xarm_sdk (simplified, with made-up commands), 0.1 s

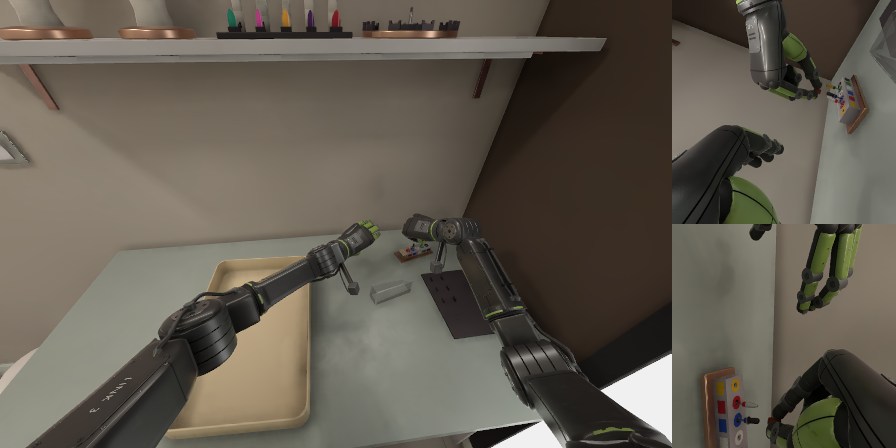R 659 -356 77, 50 -35 -80, 64 77 6, 0, tips 16 38 125, 17 55 126, 6 43 68, -10 42 61, -22 40 55. L 661 -181 76, 66 -23 -71, -23 84 -49, 96, tips 15 12 123, 21 -106 124, 4 -106 125, -13 -107 122, -28 -104 102. Base. Head -8 38. Camera 110 -15 610, 77 -11 -62, -14 -99 0
right.set_servo_cartesian([658.8, -355.8, 77.2, 175.4, 37.0, 137.3])
right.set_gripper_position(0)
right.move_thumb(15.6, 37.9, 124.7)
right.move_index(16.5, 55.4, 126.0)
right.move_middle(6.5, 43.4, 67.7)
right.move_ring(-9.6, 41.6, 60.5)
right.move_little(-21.7, 40.2, 55.0)
left.set_servo_cartesian([661.2, -181.1, 75.8, -145.6, 30.2, -145.6])
left.set_gripper_position(850)
left.move_thumb(15.1, 12.0, 123.1)
left.move_index(21.1, -105.7, 124.2)
left.move_middle(4.0, -106.2, 125.3)
left.move_ring(-12.6, -106.9, 121.5)
left.move_little(-28.1, -104.4, 102.2)
base.move(0.0, 0.0, 0.0)
head.move(-8.3, 38.3)

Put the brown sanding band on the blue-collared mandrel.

right.set_servo_cartesian([657.1, -355.5, 75.5, 175.9, 37.2, 137.6])
right.set_gripper_position(1)
right.move_thumb(16.7, 44.3, 122.7)
right.move_index(17.3, 49.6, 124.2)
right.move_middle(6.5, 43.4, 67.8)
right.move_ring(-9.7, 40.9, 60.4)
right.move_little(-21.5, 40.2, 55.1)
